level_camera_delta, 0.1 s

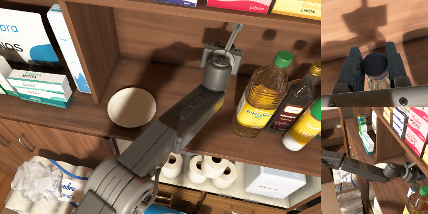R 184 468 532, 29 39 87, 95 0 -32, 30. Camera 705, 1 82 58, 100 -1 0

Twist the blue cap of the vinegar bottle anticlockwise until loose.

R499510501499482501470
